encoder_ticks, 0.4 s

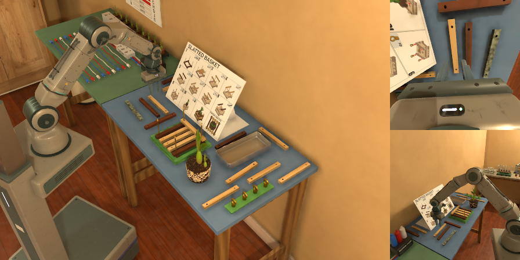R joints 24 42 13 93 -12 46 107, 596 -146 82, 0 0 -100, -92 38 0, 30. Torso joints 512. Base. Camera -698 -1194 1298, 63 40 -66, 53 -85 -2
2324,2524,2196,3108,1909,2575,3260,30,512,0,0,2048

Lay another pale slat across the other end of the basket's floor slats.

2323,2533,2193,3111,1908,2563,3260,30,512,0,0,2048
